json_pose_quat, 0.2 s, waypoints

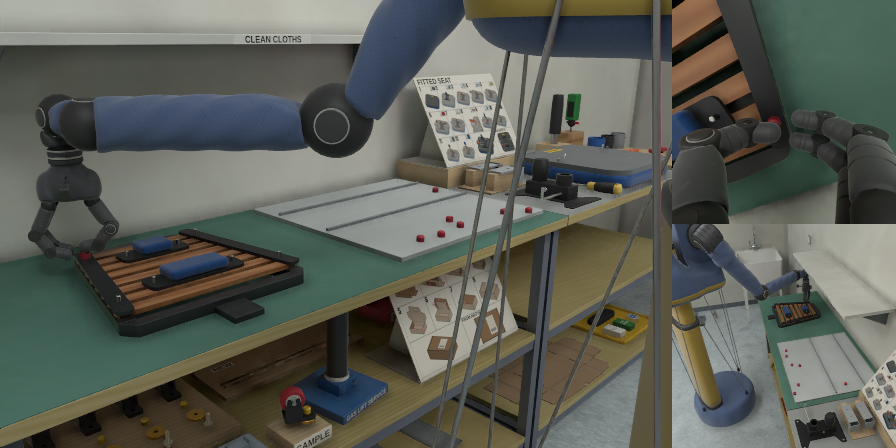R 905 -151 805, 0 -1 -100, 85 53 0, 10, tips 0 -15 151, 15 18 160, -15 18 161. Base. Camera 82 763 1199, 30 -91 -28, -95 -32 0
{"arm": {"position": [0.905, -0.151, 0.805], "rotation": [0.001, 0.485, 0.875, -0.003], "gripper": 0.010, "thumb": [0.000, -0.015, 0.151], "index": [0.015, 0.018, 0.160], "middle": [-0.015, 0.018, 0.161]}, "base": [0.000, 0.000, 0.000]}

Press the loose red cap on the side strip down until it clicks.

{"arm": {"position": [0.904, -0.151, 0.788], "rotation": [0.001, 0.484, 0.875, 0.000], "gripper": 0.018, "thumb": [0.000, -0.023, 0.164], "middle": [-0.015, 0.018, 0.160]}}
